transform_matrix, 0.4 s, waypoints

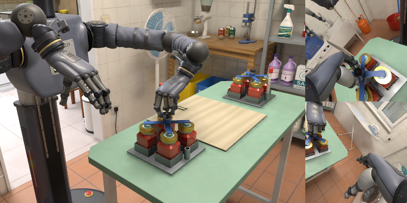R 490 -225 287, 1 0 -100, 94 34 0, 96, tips 15 -12 123, 21 106 124, 4 106 125, -13 107 122, -28 104 102. L 528 82 153, 0 0 -100, 39 92 0, 25, tips 15 -26 125, 24 -67 126, 6 -65 126, -10 -40 66, -21 -39 60. Base. Camera 990 -634 557, -54 74 -39, 81 59 -1
right matrix: -0.339 0.941 0.005 0.490 0.941 0.339 -0.001 -0.225 -0.002 0.005 -1.000 0.287; gripper: 0.096; thumb: 0.015 -0.012 0.123; index: 0.021 0.106 0.124; middle: 0.004 0.106 0.125; ring: -0.013 0.107 0.122; little: -0.028 0.104 0.102
left matrix: -0.921 0.390 -0.001 0.528 0.390 0.921 -0.004 0.082 -0.001 -0.004 -1.000 0.153; gripper: 0.025; thumb: 0.015 -0.026 0.125; index: 0.024 -0.067 0.126; middle: 0.006 -0.065 0.126; ring: -0.010 -0.040 0.066; little: -0.021 -0.039 0.060
base: 0.000 0.000 0.000

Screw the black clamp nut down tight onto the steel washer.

right matrix: -0.339 0.941 0.005 0.490 0.941 0.339 -0.001 -0.225 -0.003 0.005 -1.000 0.287
left matrix: -0.921 0.390 -0.001 0.528 0.390 0.921 -0.003 0.083 0.000 -0.003 -1.000 0.153; gripper: 0.007; thumb: 0.017 -0.046 0.120; index: 0.023 -0.055 0.123; middle: 0.006 -0.057 0.123; ring: -0.010 -0.040 0.061; little: -0.020 -0.039 0.056
